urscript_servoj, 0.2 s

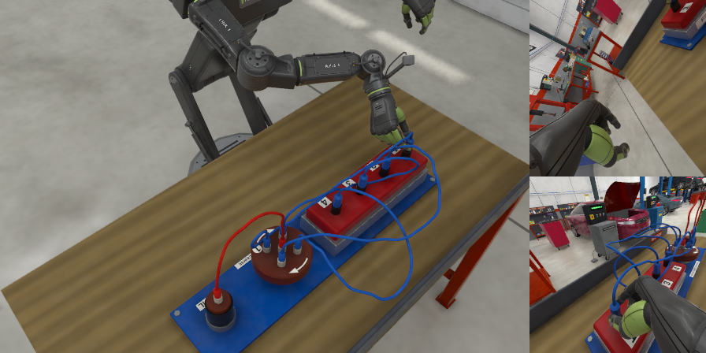R joints 70 5 -81 66 14 -80 144, 687 -11 152, 63 32 -71, 46 -89 1, 3, tips 16 34 124, 16 62 125, 7 44 65, -9 41 57, -21 40 52. L joints 88 73 -85 130 51 -86 51, 433 334 225, 0 33 -94, -100 1 1, 16, tips 15 -25 124, 15 -69 125, 7 -43 74, -10 -40 66, -21 -39 60. Torso joints 445. Base. Camera 1077 -858 1004, -49 44 -76, 67 75 0
servoj([1.2275, 0.0914, -1.4187, 1.1481, 0.2441, -1.3989, 2.5133]) # right
rq_move(246) # right
set_thumb([0.016, 0.034, 0.124]) # right
set_index([0.016, 0.062, 0.125]) # right
set_middle([0.007, 0.044, 0.065]) # right
set_ring([-0.009, 0.041, 0.057]) # right
set_little([-0.021, 0.040, 0.052]) # right
servoj([1.5441, 1.2774, -1.4897, 2.2741, 0.8937, -1.5017, 0.8816]) # left
rq_move(212) # left
set_thumb([0.015, -0.025, 0.124]) # left
set_index([0.015, -0.069, 0.125]) # left
set_middle([0.007, -0.043, 0.074]) # left
set_ring([-0.010, -0.040, 0.066]) # left
set_little([-0.021, -0.039, 0.060]) # left
set_torso([0.445])
set_base([0.000, 0.000, 0.0000])

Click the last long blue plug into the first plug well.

servoj([1.2109, 0.0765, -1.4244, 1.1172, 0.2321, -1.3774, 2.5203]) # right
rq_move(255) # right
set_thumb([0.021, 0.073, 0.102]) # right
set_index([0.025, 0.021, 0.100]) # right
set_middle([0.007, 0.045, 0.063]) # right
set_ring([-0.010, 0.042, 0.056]) # right
set_little([-0.021, 0.041, 0.051]) # right
servoj([1.5430, 1.2755, -1.4904, 2.2690, 0.8933, -1.4994, 0.8797]) # left
rq_move(211) # left
set_thumb([0.015, -0.024, 0.124]) # left
set_middle([0.007, -0.044, 0.073]) # left
set_little([-0.022, -0.039, 0.059]) # left
set_base([0.000, 0.000, -0.0001])
